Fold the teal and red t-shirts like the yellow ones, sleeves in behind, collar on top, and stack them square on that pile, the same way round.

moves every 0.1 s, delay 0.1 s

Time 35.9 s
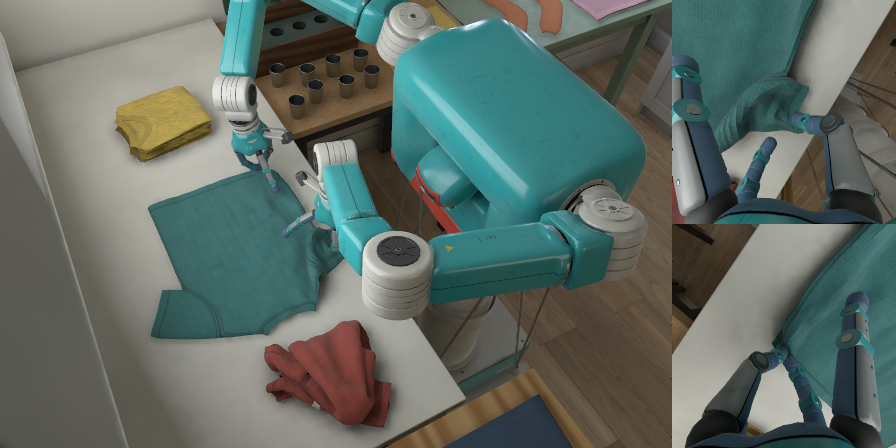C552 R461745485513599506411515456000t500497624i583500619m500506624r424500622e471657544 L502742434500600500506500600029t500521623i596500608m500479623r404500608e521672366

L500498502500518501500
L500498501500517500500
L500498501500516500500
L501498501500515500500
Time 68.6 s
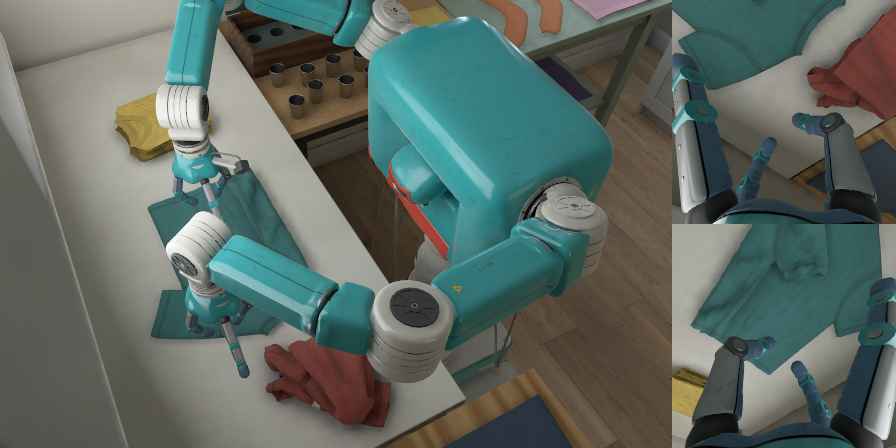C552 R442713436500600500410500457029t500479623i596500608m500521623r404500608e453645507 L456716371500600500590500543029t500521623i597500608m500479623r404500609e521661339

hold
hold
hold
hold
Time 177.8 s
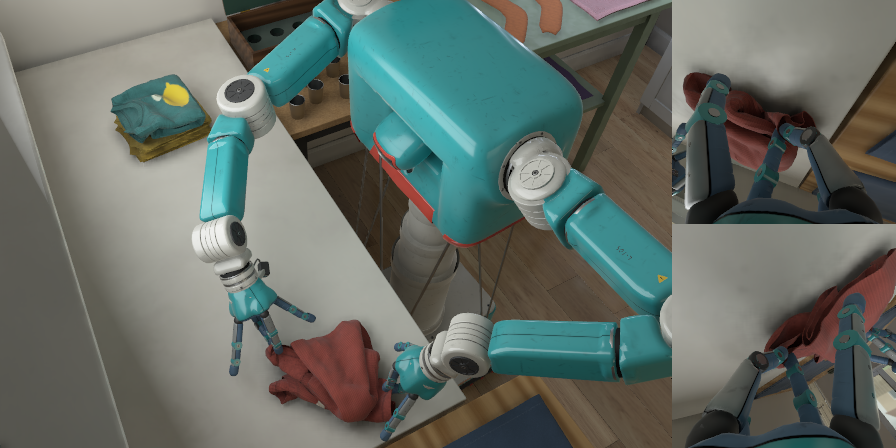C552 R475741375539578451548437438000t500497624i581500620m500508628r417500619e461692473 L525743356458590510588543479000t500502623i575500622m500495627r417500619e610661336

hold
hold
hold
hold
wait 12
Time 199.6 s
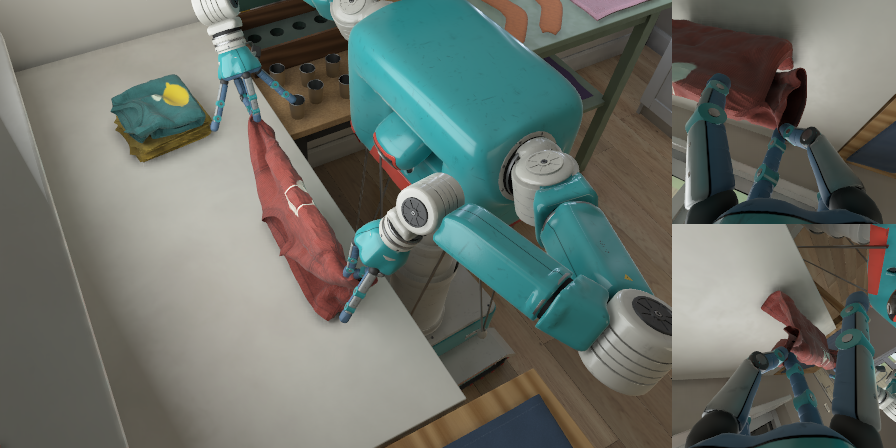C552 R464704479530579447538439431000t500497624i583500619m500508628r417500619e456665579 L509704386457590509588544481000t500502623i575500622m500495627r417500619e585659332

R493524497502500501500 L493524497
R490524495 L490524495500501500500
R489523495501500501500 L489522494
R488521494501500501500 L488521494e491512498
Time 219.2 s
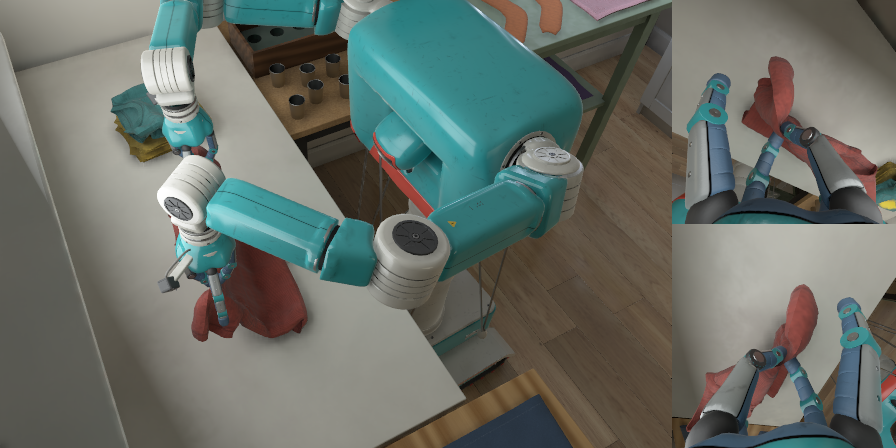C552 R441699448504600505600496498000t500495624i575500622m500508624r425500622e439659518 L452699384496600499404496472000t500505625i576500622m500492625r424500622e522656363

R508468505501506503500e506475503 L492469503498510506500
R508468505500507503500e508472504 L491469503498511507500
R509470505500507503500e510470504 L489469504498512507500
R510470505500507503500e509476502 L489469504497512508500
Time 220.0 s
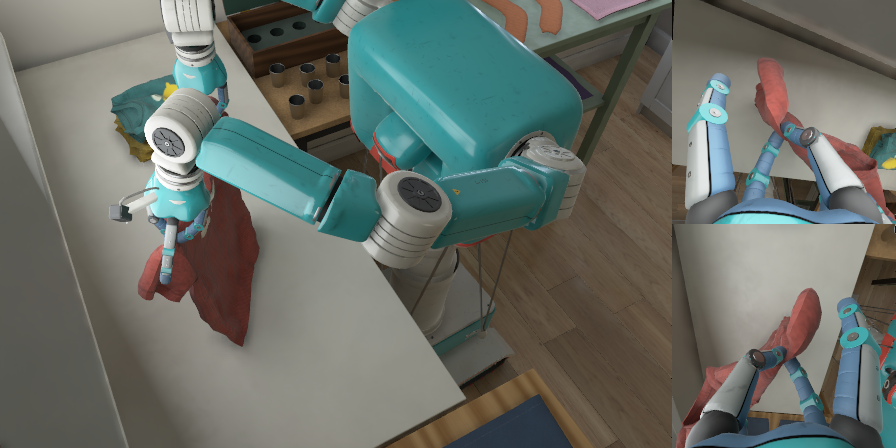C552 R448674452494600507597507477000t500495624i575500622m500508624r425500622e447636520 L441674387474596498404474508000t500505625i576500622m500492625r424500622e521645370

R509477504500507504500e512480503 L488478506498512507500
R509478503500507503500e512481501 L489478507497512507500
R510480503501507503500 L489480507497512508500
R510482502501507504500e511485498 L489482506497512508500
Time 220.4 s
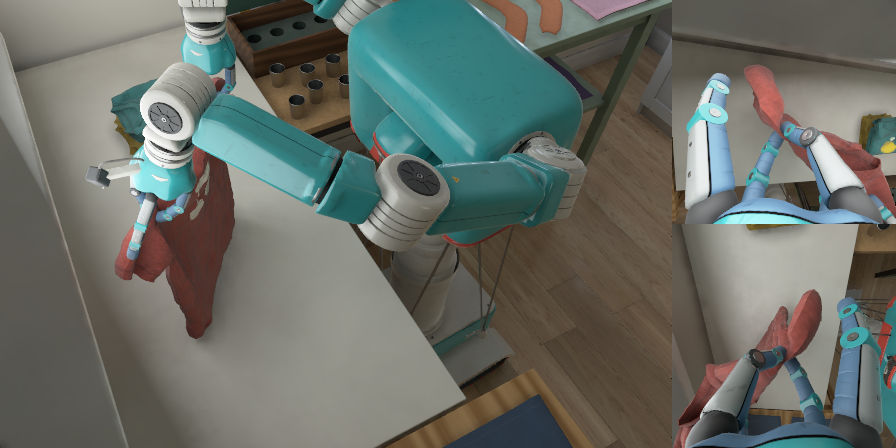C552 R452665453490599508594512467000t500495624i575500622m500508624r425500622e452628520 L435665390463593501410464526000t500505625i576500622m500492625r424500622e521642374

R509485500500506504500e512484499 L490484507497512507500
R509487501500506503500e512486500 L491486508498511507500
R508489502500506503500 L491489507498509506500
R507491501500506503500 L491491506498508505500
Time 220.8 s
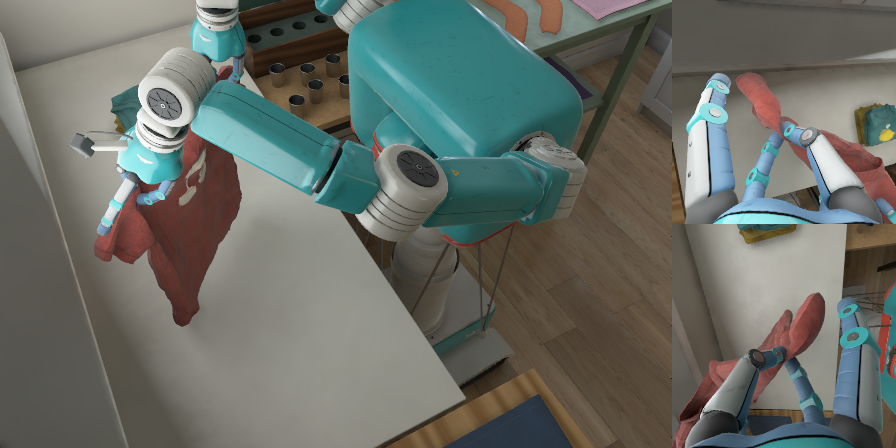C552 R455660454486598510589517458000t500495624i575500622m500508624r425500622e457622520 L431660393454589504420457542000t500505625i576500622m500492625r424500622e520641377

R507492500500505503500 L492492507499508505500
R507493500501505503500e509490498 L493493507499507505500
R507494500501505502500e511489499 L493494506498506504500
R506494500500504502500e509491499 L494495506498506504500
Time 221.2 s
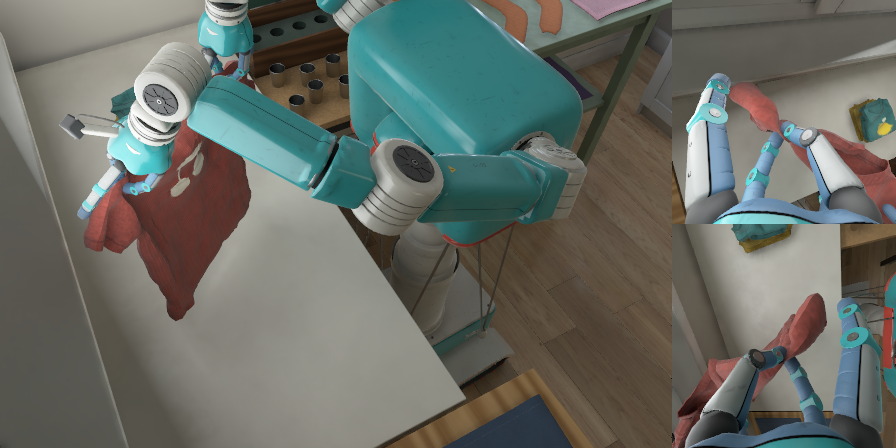C552 R458657453482598512585521452000t500495624i575500622m500508624r425500622e461618519 L427657396449586508428453551000t500505625i576500622m500492625r424500622e519641379

R505495500500504502500e506494499 L494496506499506504500
R505496500500504502500 L495496505499505503500
R505498500500503502500 L496497505499504503500
R504498500500503502500 L496497505499504503500
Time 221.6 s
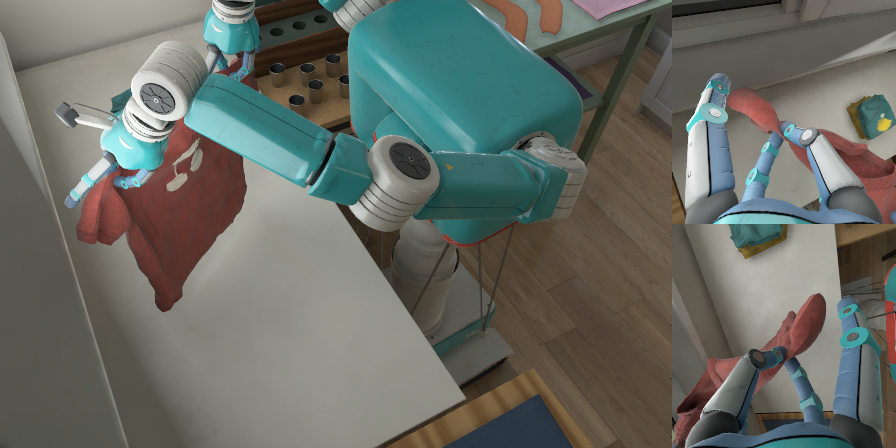C552 R460656453480597513581524447000t500495624i575500622m500508624r425500622e463616518 L424656398445583511435450557000t500505625i576500622m500492625r424500622e518642380

hold
hold
hold
hold
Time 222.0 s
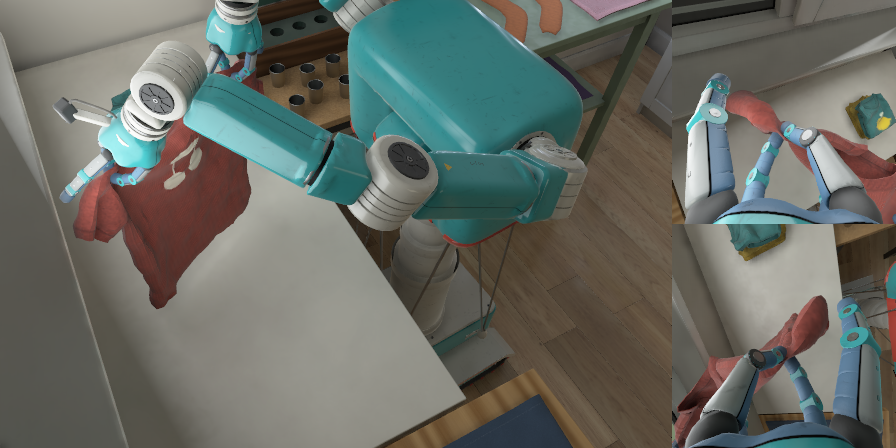C552 R460656453480597514580525446000t500495624i575500622m500508624r425500622e464616518 L423656399445583512437449559000t500505625i576500622m500492625r424500622e518642380

hold
hold
hold
hold
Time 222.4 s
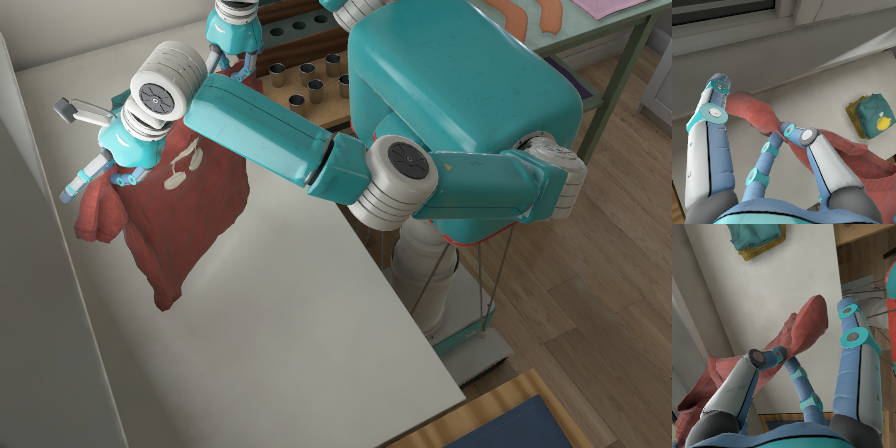C552 R460656453480597514580525446000t500495624i575500622m500508624r425500622e463616518 L423656399445583512437449558000t500505625i576500622m500492625r424500622e518642380

hold
hold
hold
hold
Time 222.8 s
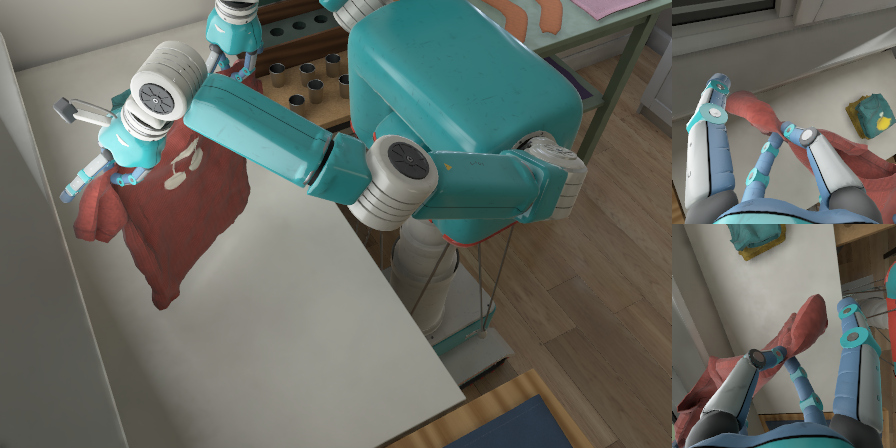C552 R460656453480597514580525446000t500495624i575500622m500508624r425500622e463616518 L423656399445583512437449558000t500505625i576500622m500492625r424500622e518642380

hold
hold
hold
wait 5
B500500498
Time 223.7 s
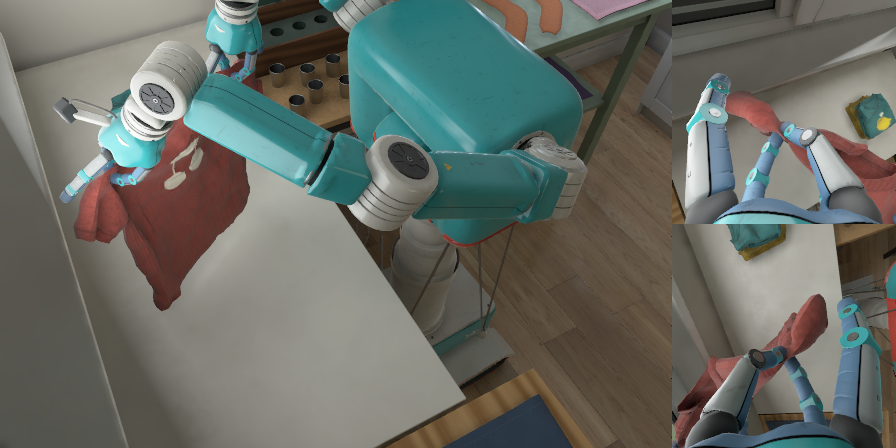C552 R460656453480597514580525446000t500495624i575500622m500508624r425500622e463616518 L423656399445583512437449558000t500505625i576500622m500492625r424500622e518642380

B500500491
B500500477
L501498502 B500500462
R501498503 L500498503500501500500 B500498450
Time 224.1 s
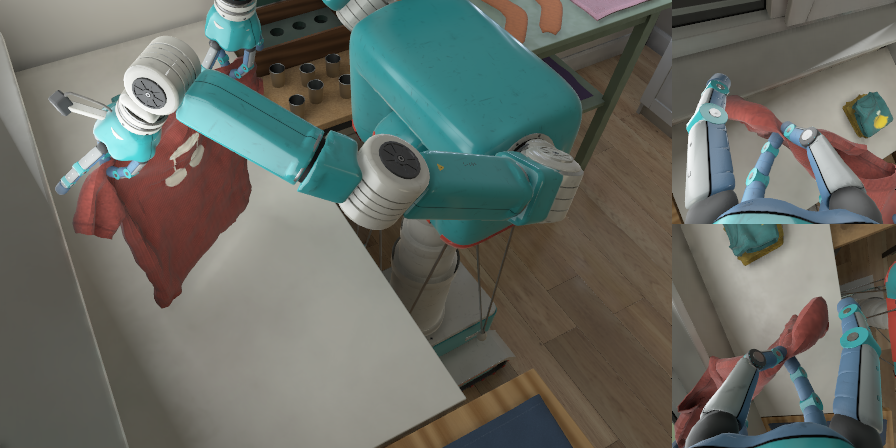C552 R459656459480597515577525441000t500495624i575500622m500508624r425500622e467616523 L419656407445582515440449562000t500505625i576500622m500492625r424500622e512642383

R500499502 L499499502 B500497442
B500495434
L500499501 B500493430
B500490430
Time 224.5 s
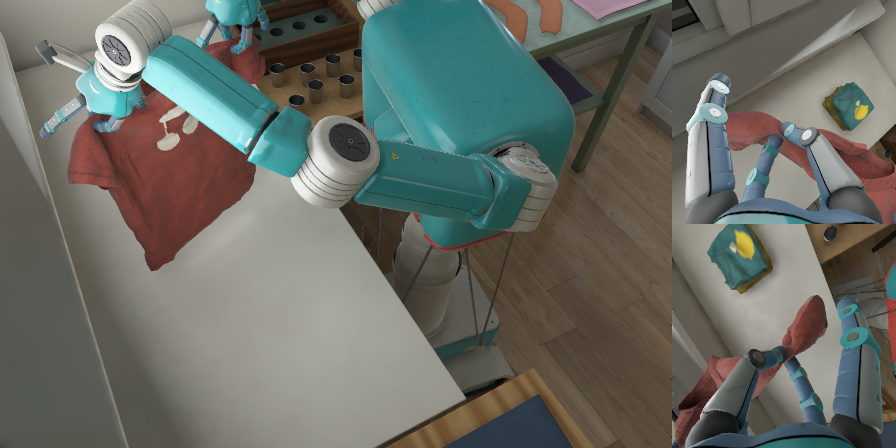C552 R459656477484597519564525427000t500495624i575500622m500508624r425500622e479616539 L409656434450583526454449573000t500505625i576500622m500492625r424500622e496642392

B500487433
R500499500 B501484437
B501482445
B502479456
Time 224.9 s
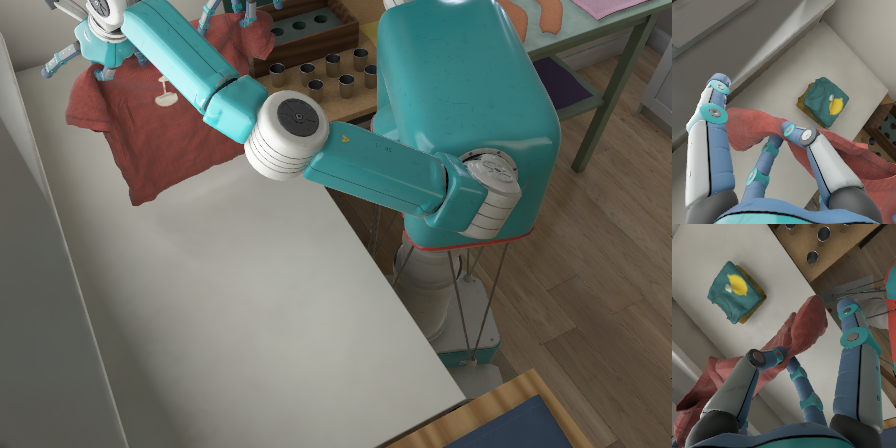C552 R462656494487597521549525416000t500495624i575500622m500508624r425500622e493616551 L405656462456583535469449580000t500505625i576500622m500492625r424500622e482642404

B503478464
B503476479
L499499499
L502498496
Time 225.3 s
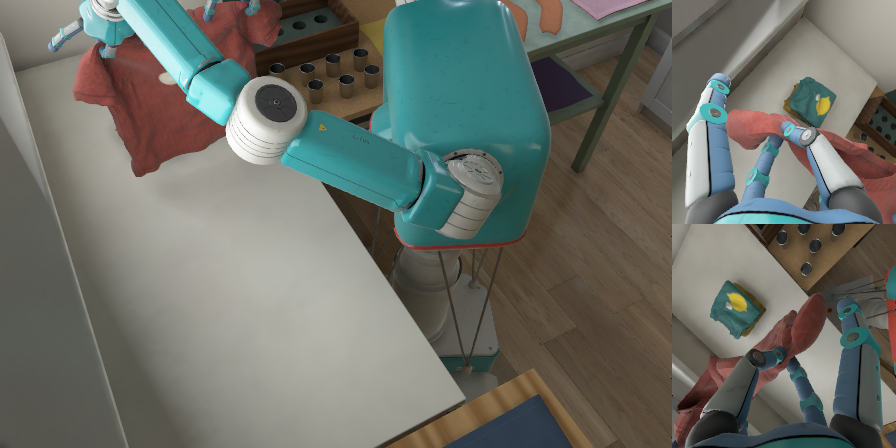C552 R463656500489597522543525413000t500495624i575500622m500508624r425500622e499616554 L404656471458583538475449582000t500505625i576500622m500492625r424500622e477642409

R503498499 L503497499
hold
hold
hold
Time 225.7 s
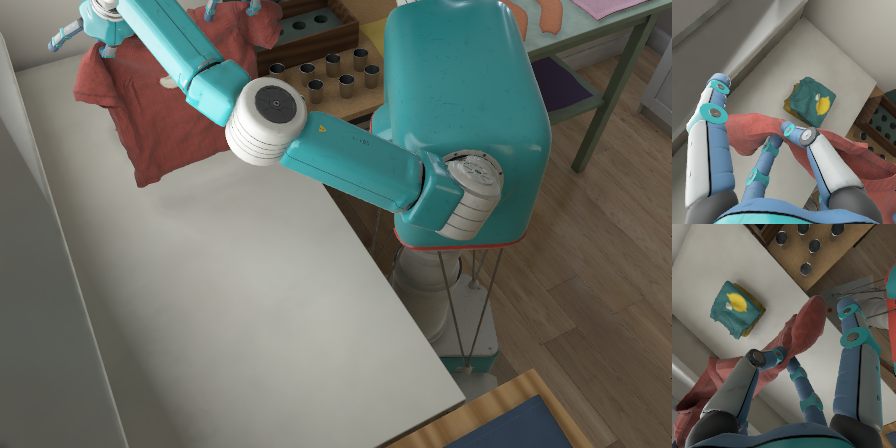C552 R463656500489597522542525413000t500495624i575500622m500508624r425500622e498616554 L404656471458583538475449582000t500505625i576500622m500492625r424500622e477642408

hold
B500500500
hold
hold
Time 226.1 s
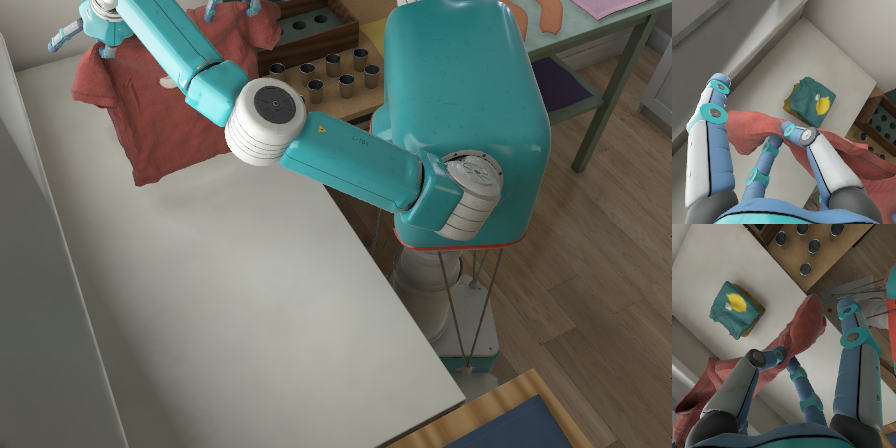C552 R464656500489597522542525413000t500495624i575500622m500508624r425500622e500616555 L405656472459583538475449583000t500505625i576500622m500492625r424500622e477642409

R501499499 L500498498
L499500497
hold
L503497500
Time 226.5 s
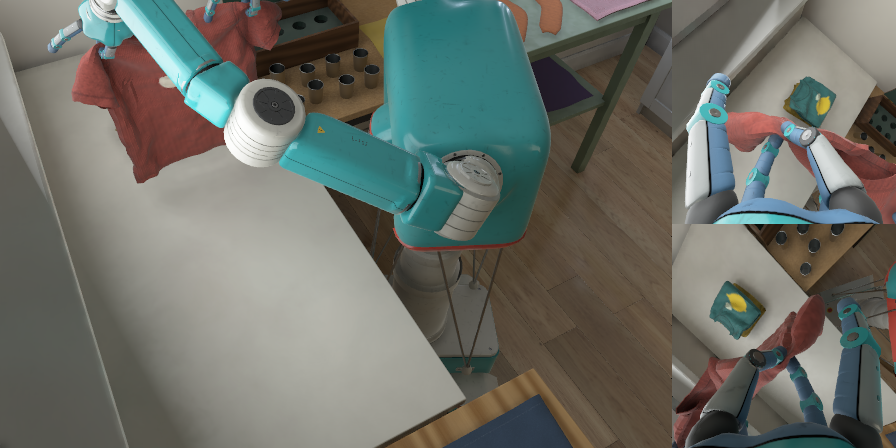C552 R463657500489597522542525413000t500495624i575500622m500508624r425500622e499616554 L404656471458583538475449582000t500505625i576500622m500492625r424500622e477642408

L502497501
hold
L500499501
R501498501 L501499501
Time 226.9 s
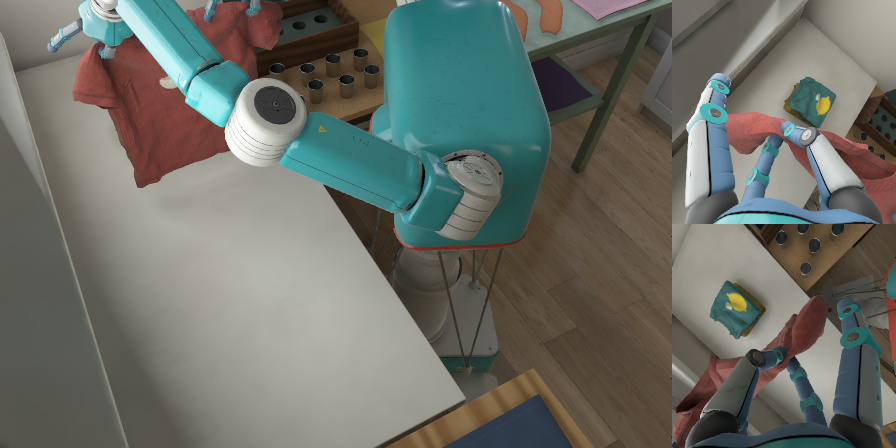C552 R463656500489597522542525413000t500495624i575500622m500508624r425500622e498616554 L404656471458583538475449582000t500505625i576500622m500492625r424500622e477642408

L502498501
hold
hold
hold
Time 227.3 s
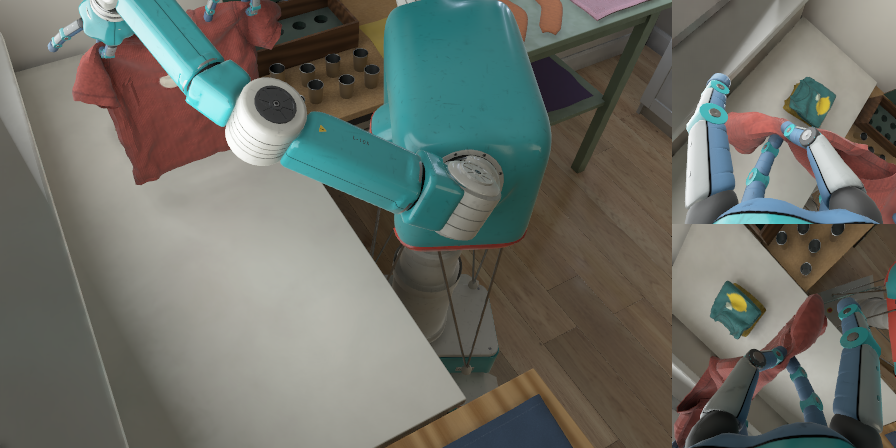C552 R463656500489597522543525413000t500495624i575500622m500508624r425500622e498616554 L404656471458583538475449582000t500505625i576500622m500492625r424500622e477642408

hold
hold
hold
hold
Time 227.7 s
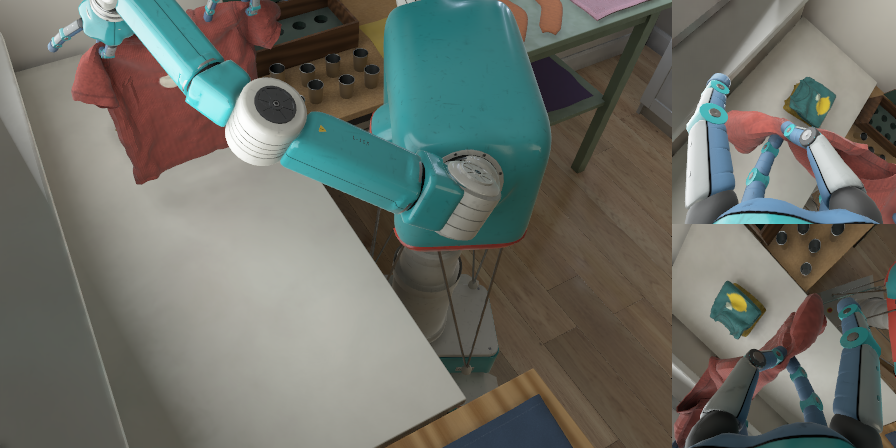C552 R463656500489597522542525413000t500495624i575500622m500508624r425500622e498616554 L404656471458583538475449582000t500505625i576500622m500492625r424500622e477642408

hold
hold
hold
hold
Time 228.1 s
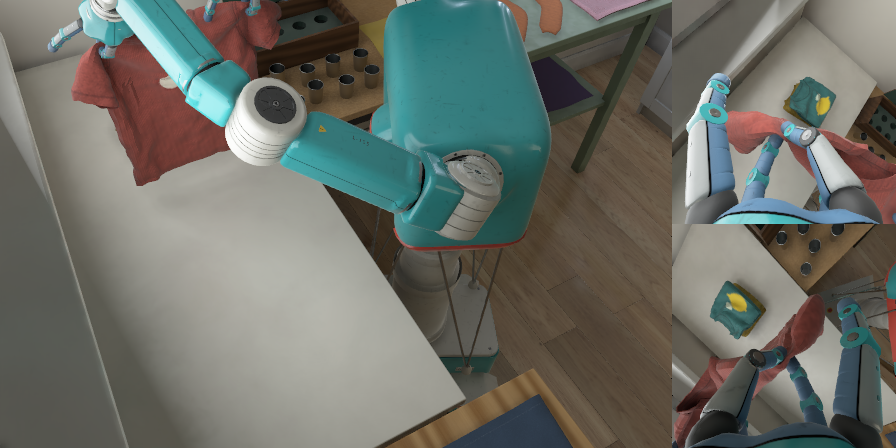C552 R463656500489597522543525413000t500495624i575500622m500508624r425500622e498616554 L404656471458583538475449582000t500505625i576500622m500492625r424500622e477642408

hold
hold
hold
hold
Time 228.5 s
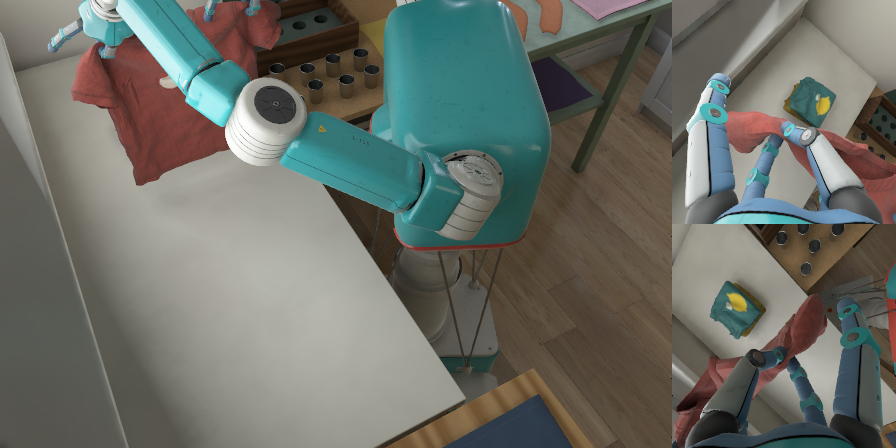C552 R463656500489597522543525413000t500495624i575500622m500508624r425500622e498616554 L404656471458583538475449582000t500505625i576500622m500492625r424500622e477642408

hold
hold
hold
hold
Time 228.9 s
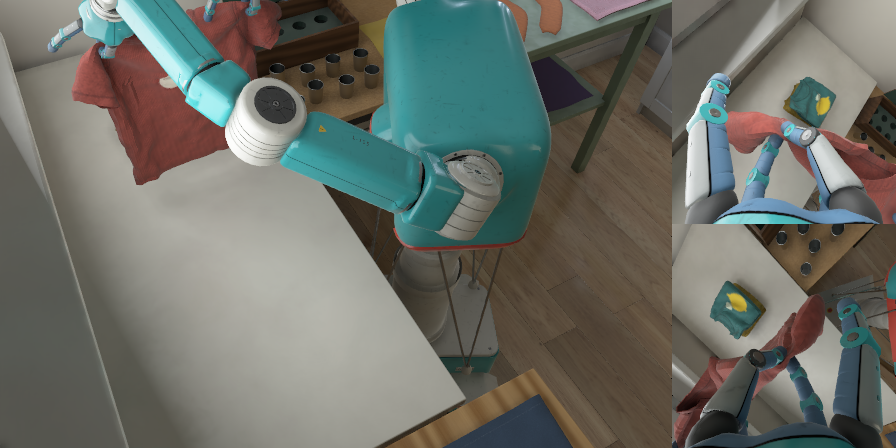C552 R463656500489597522543525413000t500495624i575500622m500508624r425500622e498616554 L404656471458583538475449582000t500505625i576500622m500492625r424500622e477642408

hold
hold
Re494506501
Re490510502
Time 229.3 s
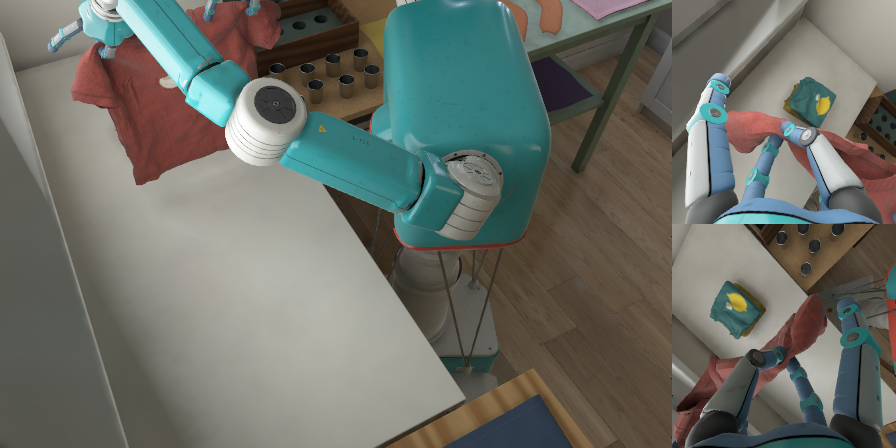C552 R463656500489597522543525413000t500495624i575500622m500508624r425500622e497617554 L404656471458583538475449582000t500505625i576500622m500492625r424500622e477642408

R500500500e490510502
R500504500e494506501 L500503500
R500508499e499502501 L499508500
R499512499e502498500 L498512500500500499500
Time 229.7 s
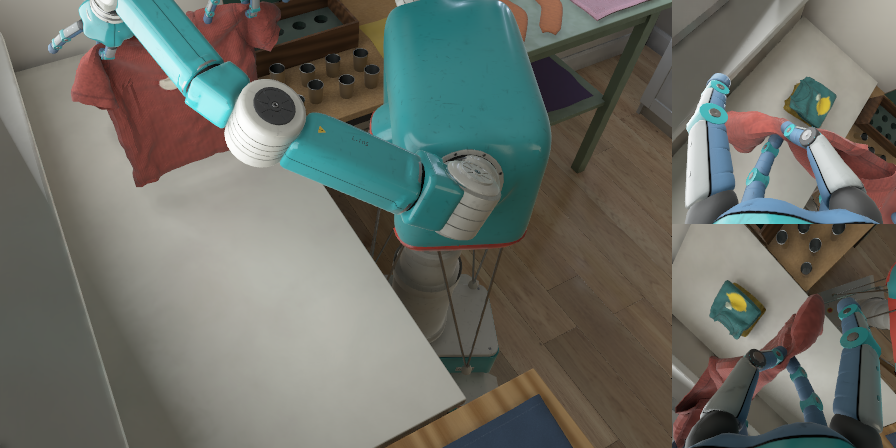C552 R463659500489597522543525413000t500495624i575500622m500508624r425500622e495620555 L404658471458582538475449582000t500505625i576500622m500492625r424500622e477643408

R499513499500501500500e504496499 L497513500
R499514499e501499499 L498514500501501499500
R499514499e497503500 L499515500501501499500
R499515498e496504501 L499515499501500499500
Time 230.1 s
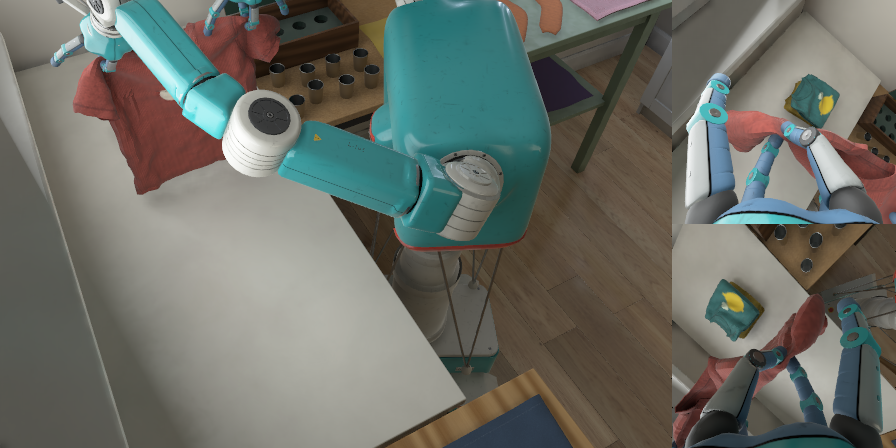C552 R462665499489597522542525413000t500495624i575500622m500508624r425500622e495619555 L403665471460583539474449582000t500505625i576500622m500492625r424500622e475647406

R501515498 L500515498500500498500
R503515496 L503515496500500498500
R505516494 L505515494501500498500
R507516490 L506516490501500498500
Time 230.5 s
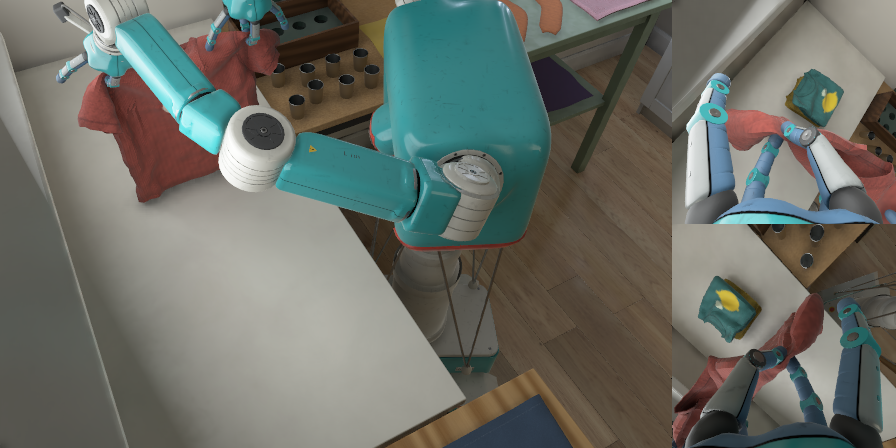C552 R462673497489597522542525413000t500495624i575500622m500508624r425500622e493621554 L403673470463584540473449582000t500505625i576500622m500492625r424500622e473651401

R507515486 L507515487500500498500
R509515484 L509515483500500498500
R510516482 L510516481500500497500
R511516479 L511516480501500497500
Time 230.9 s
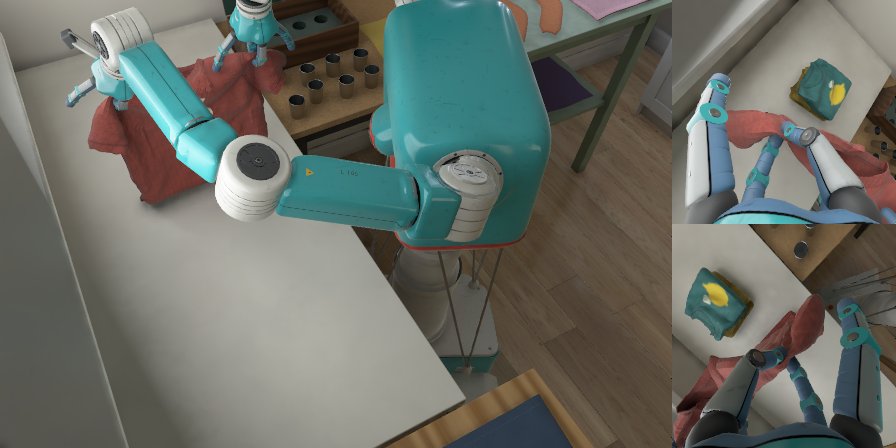C552 R466681491489597522542525413000t500495624i575500622m500508624r425500622e490623549 L406680463466585540471450582000t500505625i576500622m500492625r424500622e472655391

R512515478 L511515479501500498500
R512515479 L511515479500500498500
R511516480 L512516479500500497500
R510516481 L511516481
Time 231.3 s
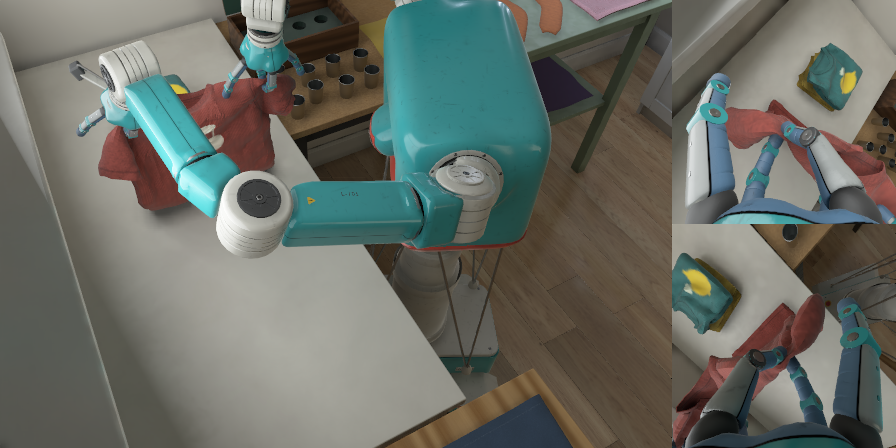C552 R470688481489597523542525413000t500495624i575500622m500508624r425500622e487625541 L411688453469586540469451581000t500505625i576500622m500492625r424500622e474660379

R510516481499500500500 L510516482501501499500
R510516482499499500500 L510516482
R510515483499499500500 L510516482
R509514483499499500500 L509515482500501500500
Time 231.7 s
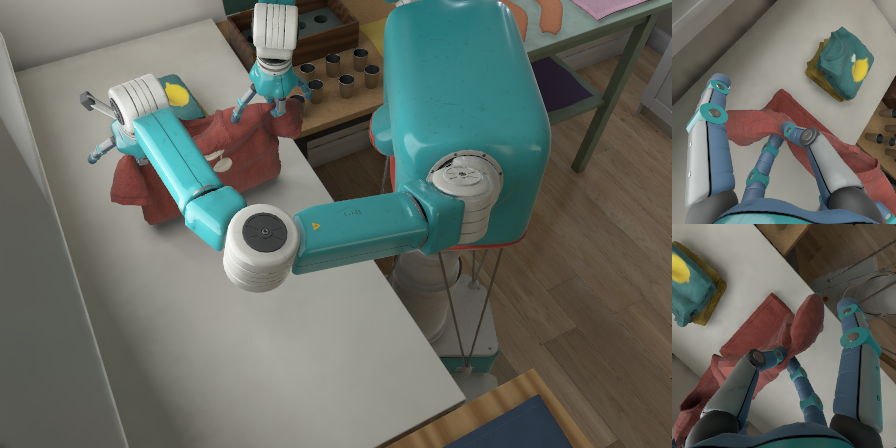C552 R474696473489597522542524413000t500495624i575500622m500508624r425500622e485628533 L415696445470586541469450581000t500505625i576500622m500492625r424500622e476664369

R509515483499499499500 L509514483
R510514483499499499500 L509514483501501499500
R509513484 L509514484501501499500
R509513484499499500500 L509513484
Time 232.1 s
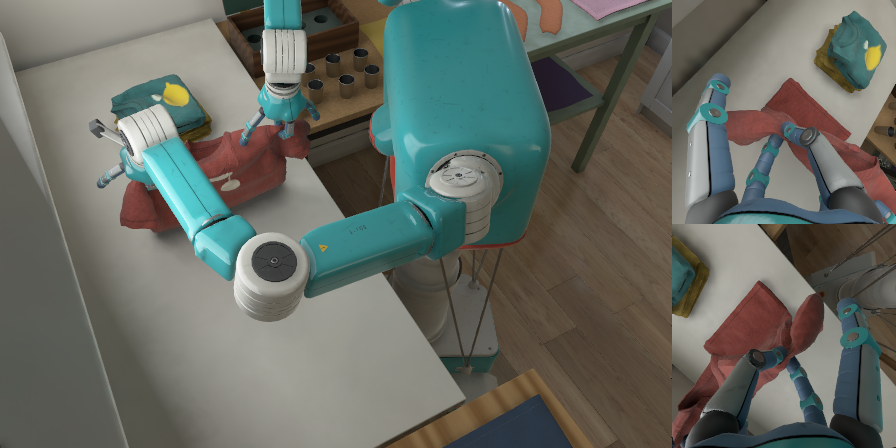C552 R477703465490597520544523413000t500495624i575500622m500508624r425500622e484631525 L418703438471586543470450581000t500505625i576500622m500492625r424500622e480669360

R509513485e501505484 L509512484500501500500
R508511485499499500500e502504484 L508511485
R508510486 L508510486501501500500
R508510487499500500500 L508509487
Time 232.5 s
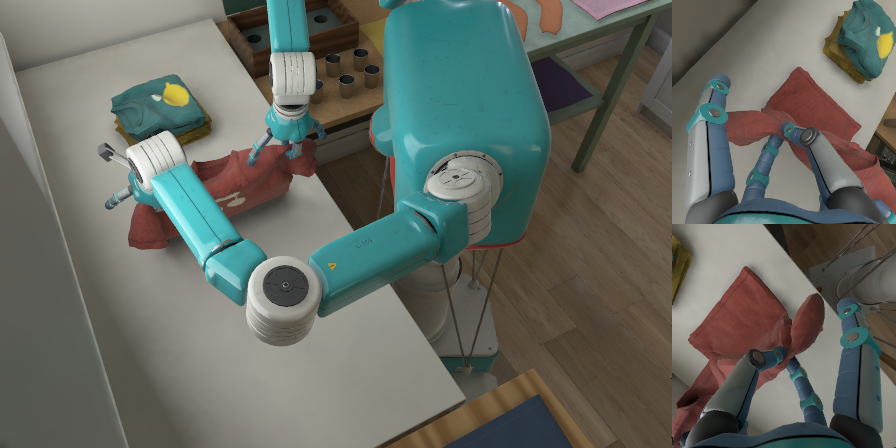C552 R481709459490598519545522413000t500495624i575500622m500508624r425500622e484634518 L421709431472585544471449581000t500505625i576500622m500492625r424500622e484672354

R507509488 L507509488500501500500
R506508488499499499500 L506508489
R506507489 L506508489500501500500
R506506490 L506506490
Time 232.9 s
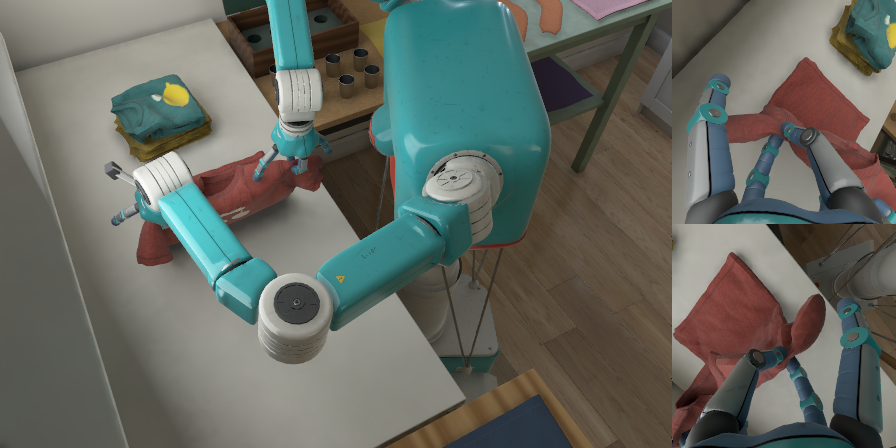C552 R483713453491598518546520414000t500495624i575500622m500508624r425500622e484637513 L424713426472585544472449581000t500505625i576500622m500492625r424500622e488674349

R506506492 L506505491
R504503495e498507496 L504502495
L502500499
hold
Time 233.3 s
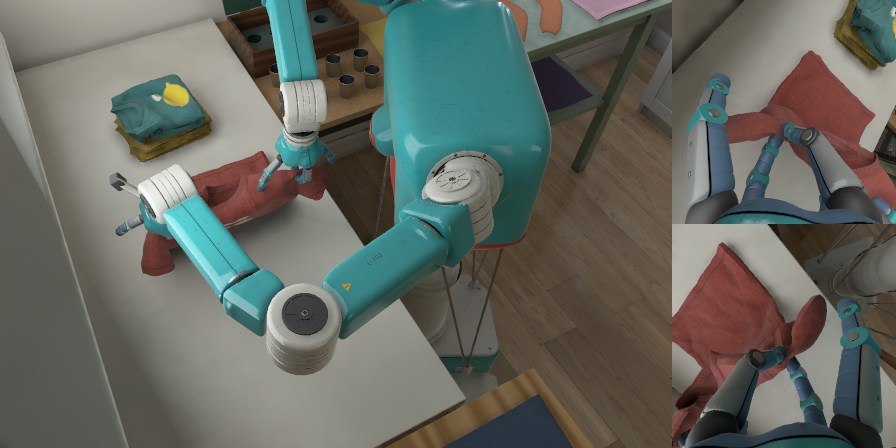C552 R484715451491598518546520414000t500495624i575500622m500508624r425500622e483639511 L425715423472585544472449581000t500505625i576500622m500492625r424500622e489674347

hold
hold
hold
hold
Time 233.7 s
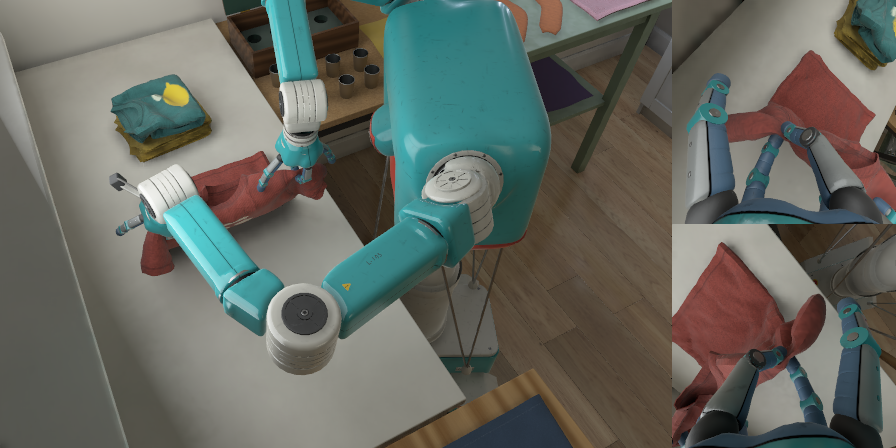C552 R484715451491598518546520414000t500495624i575500622m500508624r425500622e483639511 L425715423472585544472449581000t500505625i576500622m500492625r424500622e489674347

hold
hold
hold
hold
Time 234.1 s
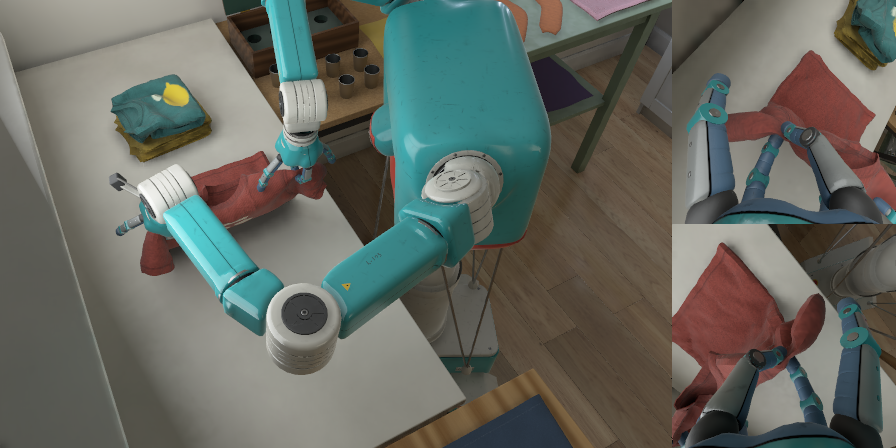C552 R484715451491598518546520414000t500495624i575500622m500508624r425500622e483639511 L425715423472585544472449581000t500505625i576500622m500492625r424500622e489674347

hold
hold
hold
hold
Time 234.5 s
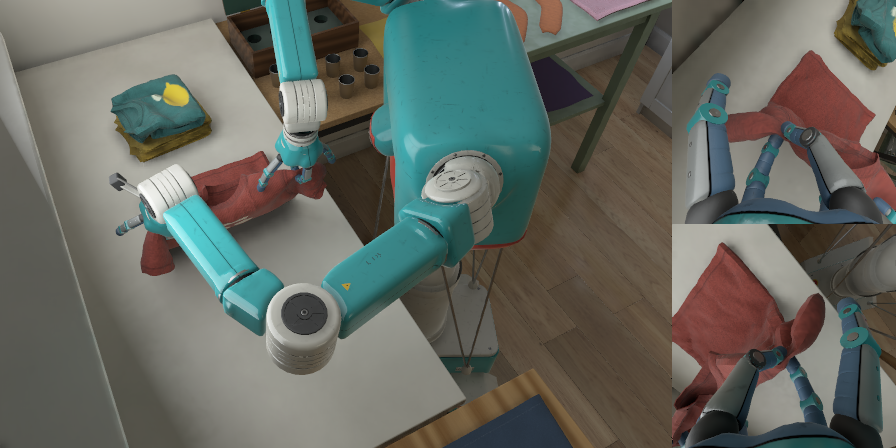C552 R484715451491598518546520414000t500495624i575500622m500508624r425500622e483639511 L425715423472585544472449581000t500505625i576500622m500492625r424500622e489674347

hold
hold
R500499501 L500499501 B500500502
L499499502 B499500504
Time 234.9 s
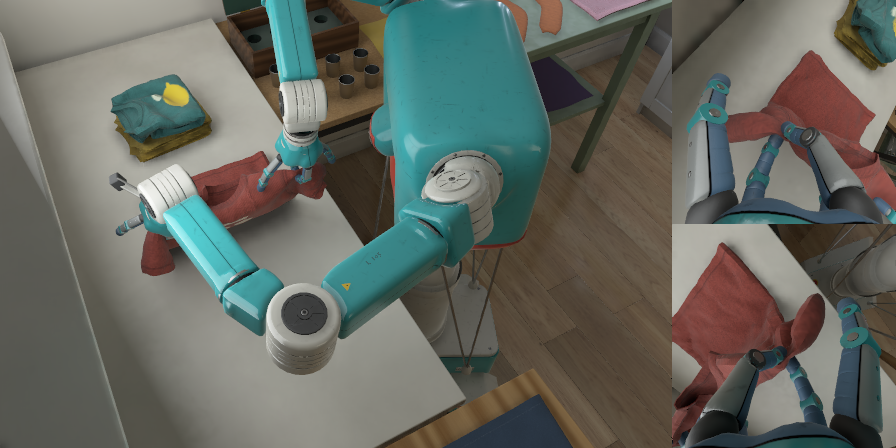C552 R484715451491598518546520414000t500495624i575500622m500508624r425500622e483639511 L425715423472585544472449581000t500505625i576500622m500492625r424500622e489674347

R499499501 L499498503500501500500 B499500507
R500499501 L499498502 B499500510
R500498502500501500500 L499498503 B499500513
R499498503 L498498505500501500500 B498501514
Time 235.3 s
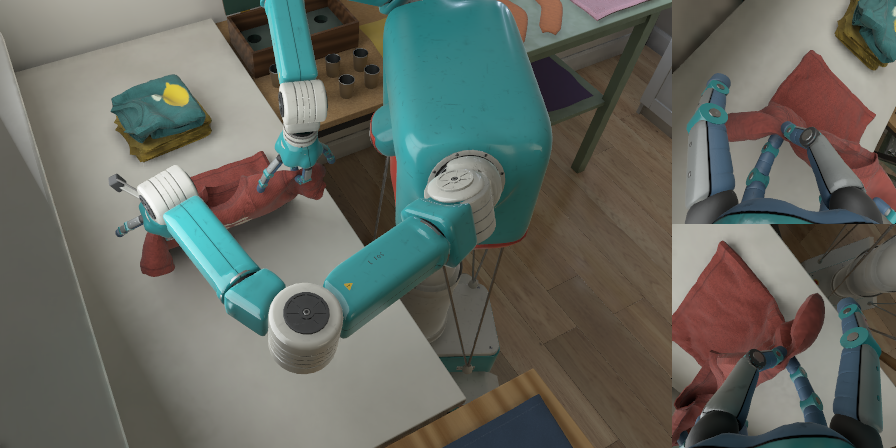C552 R484715450491598518547520414000t500495624i575500622m500508624r425500622e483639510 L426715422472585544471449581000t500505625i576500622m500492625r424500622e491675347

R498499504500502500500 L496498507500502500500 B498501515
R497499505500503501500 L495498510500503501500 B498502516
R496499506500503500500 L494498511500503501500 B498502518
R496499507500503500500 L493498512500503500500 B498503519
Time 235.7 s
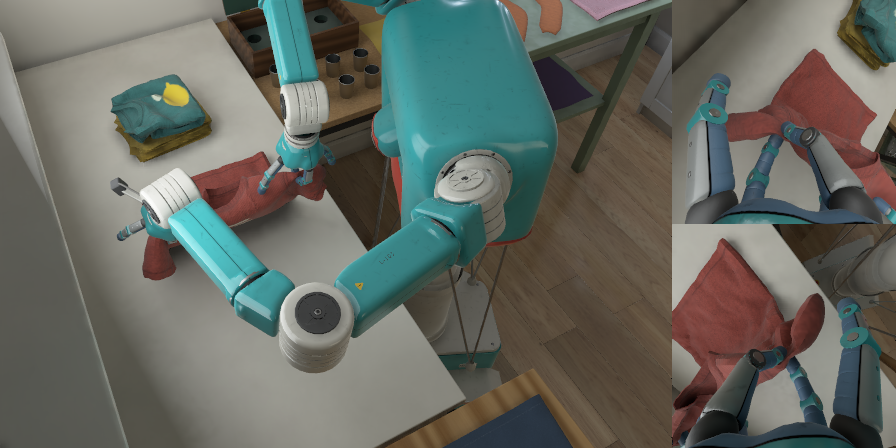C552 R484715450490598518548520415000t500495624i575500622m500508624r425500622e481639509 L426715420471585544471449581000t500505625i576500622m500492625r424500622e495675348

R497499507500503500500 L492499514500503500500 B497504520
R496499508500503500500 L492499515500503500500 B497505521
R496498508500504500500 L492498515500504500500 B497506524
R495499508500504500500 L491498515500504500500 B496506525
